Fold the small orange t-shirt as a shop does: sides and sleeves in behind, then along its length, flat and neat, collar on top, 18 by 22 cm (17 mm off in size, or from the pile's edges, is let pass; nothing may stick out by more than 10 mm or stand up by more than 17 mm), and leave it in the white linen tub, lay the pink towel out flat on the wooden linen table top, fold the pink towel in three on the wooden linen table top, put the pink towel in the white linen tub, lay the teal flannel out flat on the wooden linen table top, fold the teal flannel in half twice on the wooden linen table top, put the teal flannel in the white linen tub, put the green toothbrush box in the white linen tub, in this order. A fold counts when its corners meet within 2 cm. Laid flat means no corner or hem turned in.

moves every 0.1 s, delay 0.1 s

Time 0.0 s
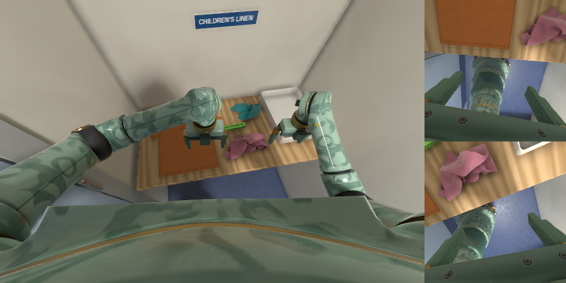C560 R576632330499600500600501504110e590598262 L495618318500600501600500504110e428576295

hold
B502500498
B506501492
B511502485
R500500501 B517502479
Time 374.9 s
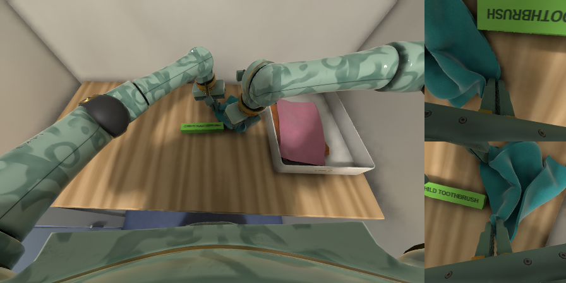C560 R520599327487596523588500548006e598530303 L504614360524597506403523511004e444558302

R501498501500497499500 L496493501499497501500
R502498501500497499500 L495492501499497501500
R502497501500497500500 L495491501499496502500
R502496502500497500500 L496489501498496502500
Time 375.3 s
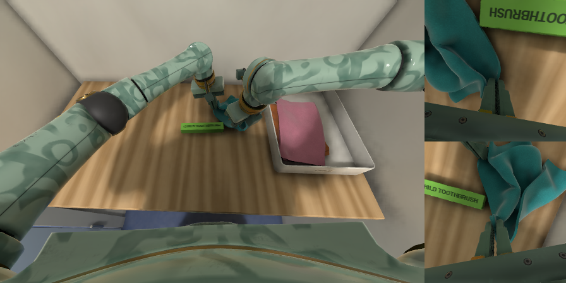C560 R521598327487597522586500551006e598530303 L503611360522597505402521506004e444556302

R502495502500496500500 L495488501498496502500
R502494503500496500500 L494487501498495502500
R501492504500495500500 L493486501498495502500
R501491504500495500500 L492484501498495502500
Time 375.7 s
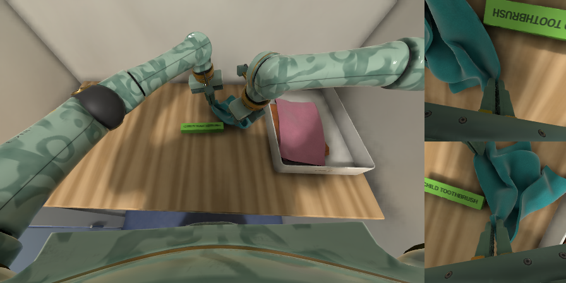C560 R522596329486597522583500556006e600529302 L500606361518598504402519498004e443553303

R501490504500495500500 L491482501498494502500e495486504
R501489505500494500500 L490479501498493503500
R501487507500493500500 L490478500497493503500
R501485509501491499500 L490475499496490500500
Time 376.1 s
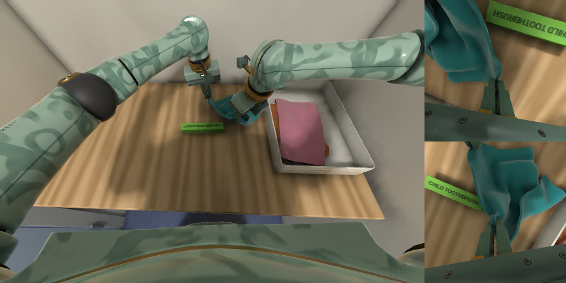C560 R522592331484597520578500563006e601528302 L496598362515599503402515489004e441548305

R501481510503488498500 L488472499495487498500
R500477513504486497500 L487468499494485497500
R500472515504486497500 L487465499494484497500
R500469516504485497500 L486463498494484496500
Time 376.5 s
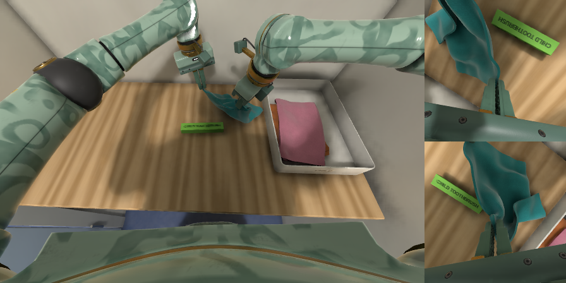C560 R522583336483596521565495576006e601524301 L491586361518598498407516468004e437542306

R500468516504485497500 L485463498494484496500
R500468515504485497500 L486464498494484496500
R499468513504485497500 L487466497494485497500
R499471510504486498500 L487469497496485497500
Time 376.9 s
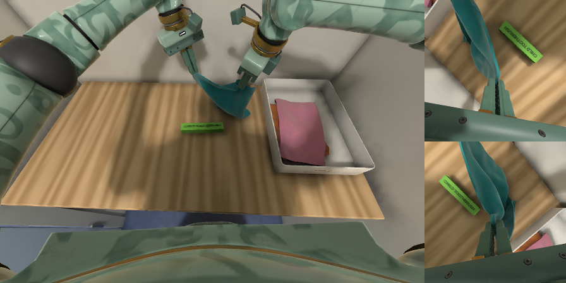C560 R523570343482596522546488588006e600519302 L485570361524597496418518445004e430534306

R498474508504487499500 L488472498498485496500
R497476507504488500500 L489475497499485496500
R496478507503488500500 L490476496499486497500
R495479506503489500500 L490478495500487497500
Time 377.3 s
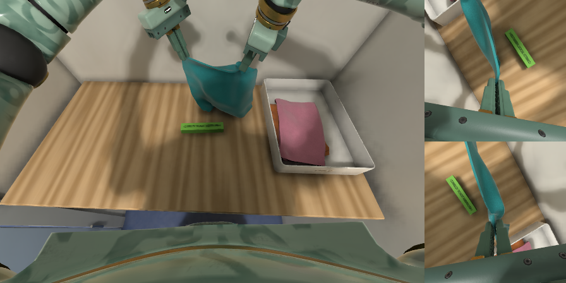C560 R521559347478595524529483594006e598515302 L480558359530595499434520428004e423527305

R495480505503490501500 L491480495500487497500
R494482504503491501500 L491482495500488497500
R495484504503491500500 L492483495500489498500
R495485503503492500500 L493486495500491498500
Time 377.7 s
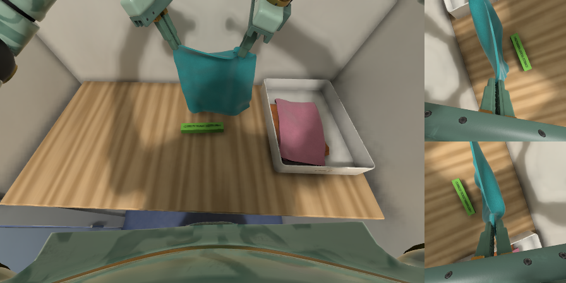C560 R519551349474594524514479597006e596514302 L476550358534594506449523417004e415524302

R495486502502492501500 L493487495500492498500
R495488501502493501500 L494488495500492498500
R495489501502494500500 L495489495500492498500
R496490501502494500500 L495491495500493498500e489492494
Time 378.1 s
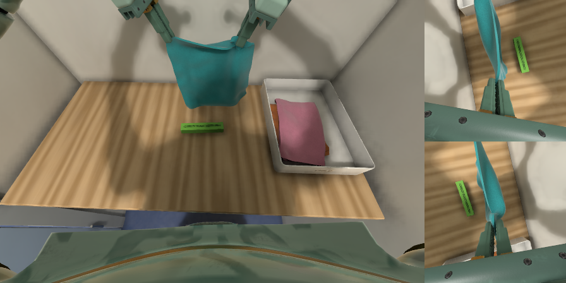C560 R517545351470593523504477597006e595513303 L474545356536593510461525411004e410521300

R496490501502494500500 L495492496500494498500e491493495
R496491500502495500500 L495492496500494499500
R496492500501496500500 L497492496500495499500
R498495499 L498495497500497499500
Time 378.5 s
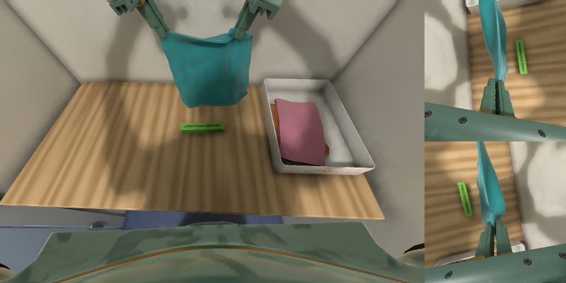C560 R515541351468592523496474597006e593511303 L472541354536592514470526408004e406518298

R500498499501499500500
hold
hold
hold
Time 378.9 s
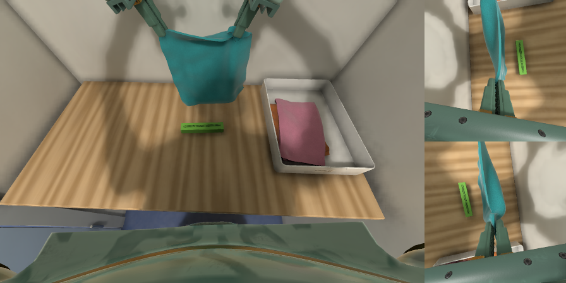C560 R515541351468592523495474596006e593511303 L471541354537592514472526408004e405518297

hold
hold
hold
hold
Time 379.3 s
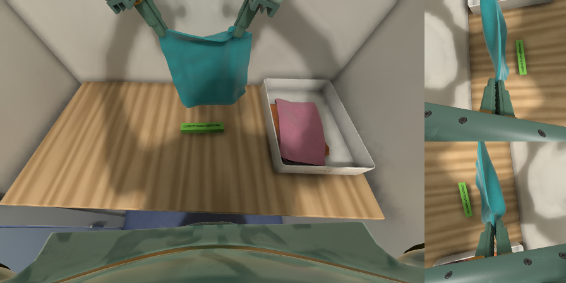C560 R515541351468592523495474596006e593511303 L471541354537592514472526408004e405518297

hold
hold
hold
hold
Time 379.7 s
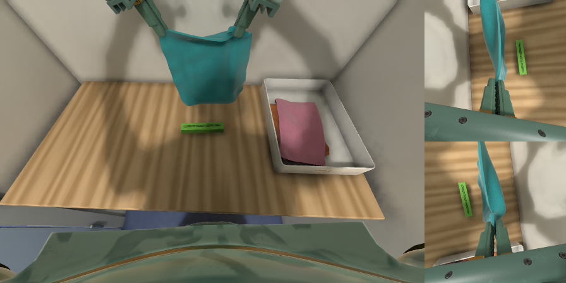C560 R515541351468592523495474596006e593511303 L471541354537592514472526408004e405518297

hold
hold
hold
hold
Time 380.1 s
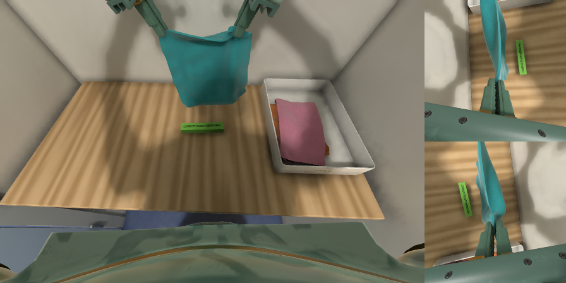C560 R515541351468592523495474596006e593511303 L471541354537592514472526408004e405518297

hold
hold
hold
hold
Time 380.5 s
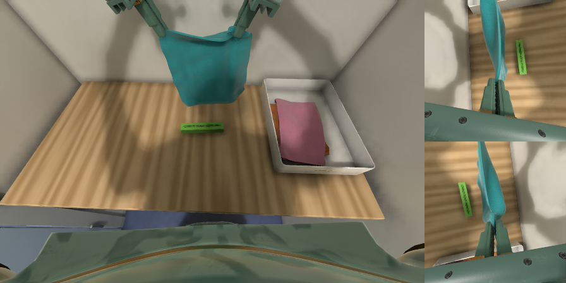C560 R515541351468592523495474596006e593511303 L471541354537592514472526408004e405518297

hold
hold
hold
hold
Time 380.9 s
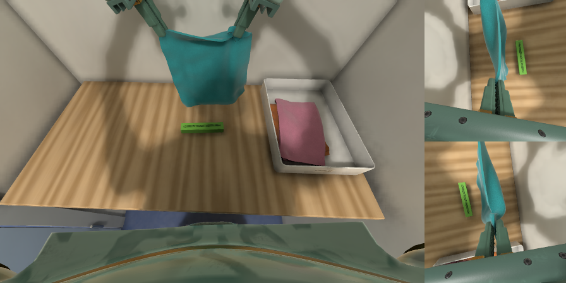C560 R515541351468592523495474596006e593511303 L471541354537592514472526408004e405518297

hold
hold
hold
hold
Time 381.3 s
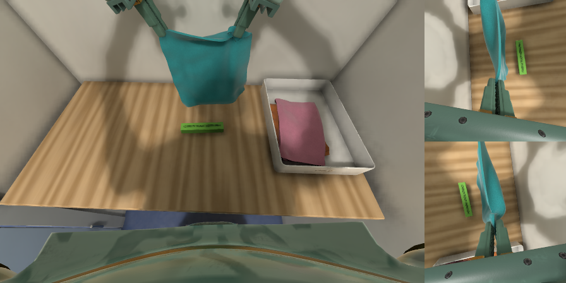C560 R515541351468592523495474596006e593511303 L471541354537592514472526408004e405518297

hold
hold
hold
hold
